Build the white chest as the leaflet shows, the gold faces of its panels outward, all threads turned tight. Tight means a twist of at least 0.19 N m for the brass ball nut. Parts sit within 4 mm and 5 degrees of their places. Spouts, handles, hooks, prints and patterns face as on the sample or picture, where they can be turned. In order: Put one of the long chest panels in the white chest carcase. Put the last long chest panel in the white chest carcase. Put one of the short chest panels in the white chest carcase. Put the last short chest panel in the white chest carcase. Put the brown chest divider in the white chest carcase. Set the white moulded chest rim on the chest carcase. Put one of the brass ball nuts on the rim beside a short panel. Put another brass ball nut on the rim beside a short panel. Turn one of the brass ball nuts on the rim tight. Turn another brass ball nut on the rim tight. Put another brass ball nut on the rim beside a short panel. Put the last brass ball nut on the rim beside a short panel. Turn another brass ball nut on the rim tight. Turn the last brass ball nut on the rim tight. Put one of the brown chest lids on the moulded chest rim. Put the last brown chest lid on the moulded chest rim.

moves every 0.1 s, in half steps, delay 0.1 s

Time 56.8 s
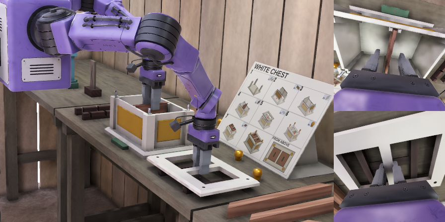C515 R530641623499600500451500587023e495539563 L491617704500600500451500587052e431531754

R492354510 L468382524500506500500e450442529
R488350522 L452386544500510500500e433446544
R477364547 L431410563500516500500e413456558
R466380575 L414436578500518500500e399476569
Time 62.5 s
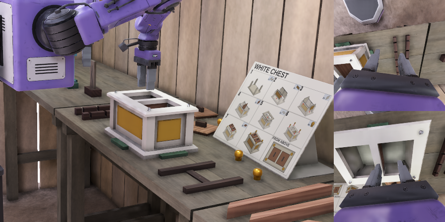C515 R484603715499600500442500581046e497518637 L426593756500600500478500598052e344537775

B500500575
B500500577
B500500577
B500500575
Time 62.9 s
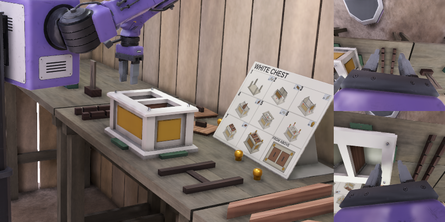C515 R467603733499600499426500567046e496518661 L401593762500600500458500591052e317538763

B500500569
B500500561
B500500550
B500500539
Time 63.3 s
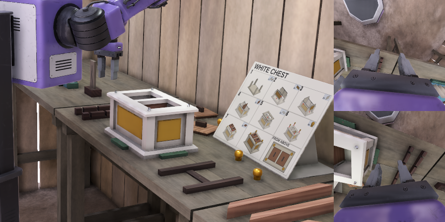C515 R447603747500600499414500551046e491518682 L378593762500600500440500580052e295538746

L504498500 B500500525
R504500500 B501500511
B508500502
B522500499
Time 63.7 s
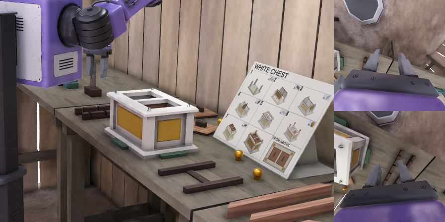C515 R439603752500600499410500544046e488518691 L368593760500600500434500575052e288537738

L505502504 B538500499
R505506509 B550500500
B556500500
B555500500
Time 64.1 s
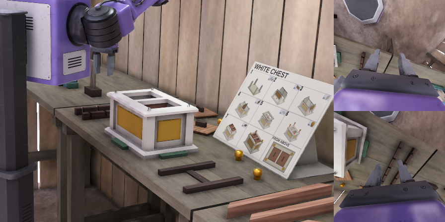C515 R446603763500600500410500544046e495518702 L375593772500600501434500575052e294537750

B547500500
B534500500
B518500500
B505500495
